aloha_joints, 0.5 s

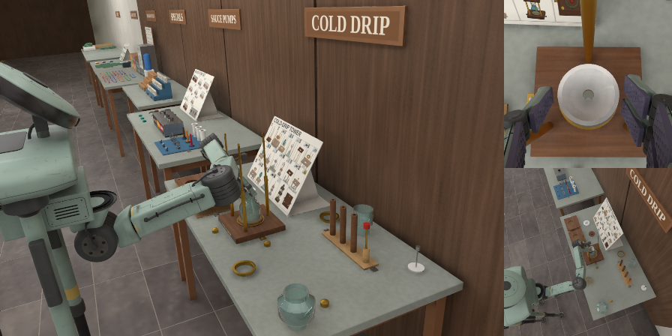R joints 16 104 -89 97 -105 85 84, 780 290 158, 50 0 -87, -1 -100 -1, 72. Torso joints 600. Base. Camera 251 -1097 854, 35 86 -38, 91 -40 -7
[0.278, 1.823, -1.556, 1.700, -1.834, 1.481, 1.459, 0.60, 0.600, 0.000, 0.000, 0.000]

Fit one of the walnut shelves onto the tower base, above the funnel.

[0.288, 1.854, -1.520, 1.727, -1.800, 1.512, 1.470, 0.60, 0.600, 0.000, 0.000, 0.000]
